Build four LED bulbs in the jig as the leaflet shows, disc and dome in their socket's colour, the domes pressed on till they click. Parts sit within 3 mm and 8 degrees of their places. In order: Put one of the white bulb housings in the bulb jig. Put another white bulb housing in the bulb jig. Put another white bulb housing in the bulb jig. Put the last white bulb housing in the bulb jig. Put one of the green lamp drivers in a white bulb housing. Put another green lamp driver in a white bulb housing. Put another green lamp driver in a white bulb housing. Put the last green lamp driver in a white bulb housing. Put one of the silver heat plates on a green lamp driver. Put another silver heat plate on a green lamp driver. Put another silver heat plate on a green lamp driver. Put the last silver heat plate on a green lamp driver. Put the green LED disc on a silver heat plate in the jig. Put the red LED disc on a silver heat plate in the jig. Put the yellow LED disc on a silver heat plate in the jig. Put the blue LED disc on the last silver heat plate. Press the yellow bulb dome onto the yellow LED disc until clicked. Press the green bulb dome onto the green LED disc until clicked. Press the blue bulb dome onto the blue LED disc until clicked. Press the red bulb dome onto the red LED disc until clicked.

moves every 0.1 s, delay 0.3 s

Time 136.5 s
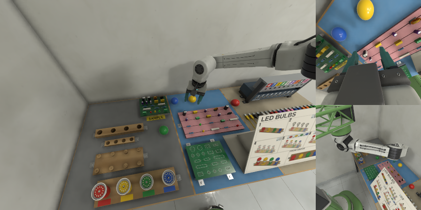C550 R556627366500600499595500469065e607530313

R512520532501501500500
R508519519
R503512508
hold
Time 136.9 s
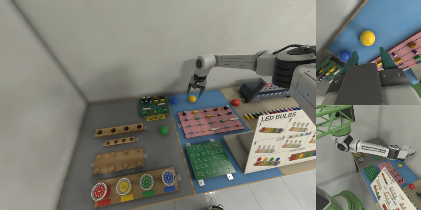C550 R563634385500600499594500465065e598541317

hold
hold
R500500500
hold
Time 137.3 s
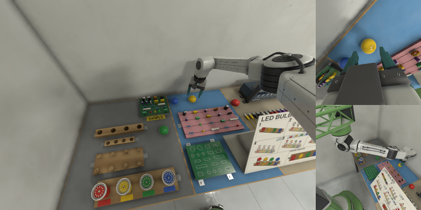C550 R565639388500600500594500465065e593546318

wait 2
R500505500
R500512500
R500519500
R501521500
R500519500
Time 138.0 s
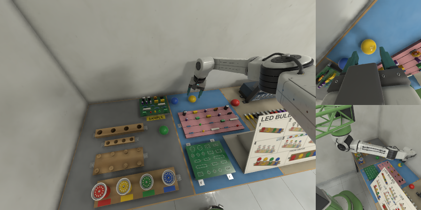C550 R565640388500600500594500465065e593547318

R500515500
R500508500
hold
hold
